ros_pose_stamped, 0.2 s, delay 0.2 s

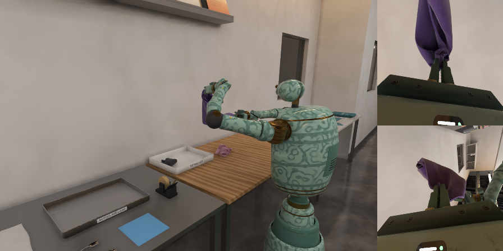R 529 -6 394, 48 88 3, -88 48 -1, 3. L 588 167 573, 90 -35 -25, 36 93 0, 7. Base. Camera -448 1374 706, 69 -69 -22, -71 -71 -1
right_pose: {position: {x: 0.5295, y: -0.0059, z: 0.3942}, orientation: {x: -0.358, y: 0.597, z: 0.362, w: 0.619}}
right_gripper: {position: 0.0029}
left_pose: {position: {x: 0.5882, y: 0.1668, z: 0.5725}, orientation: {x: 0.142, y: 0.777, z: -0.112, w: 0.603}}
left_gripper: {position: 0.0066}
base: {forward: 0.0000, left: 0.0000, turn_left: 0.000}

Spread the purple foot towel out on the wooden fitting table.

right_pose: {position: {x: 0.5236, y: -0.0268, z: 0.4124}, orientation: {x: -0.435, y: 0.640, z: 0.283, w: 0.567}}
right_gripper: {position: 0.0000}
left_pose: {position: {x: 0.5896, y: 0.2057, z: 0.5007}, orientation: {x: 0.219, y: 0.754, z: -0.174, w: 0.594}}
left_gripper: {position: 0.0050}
base: {forward: -0.0001, left: -0.0001, turn_left: 0.000}
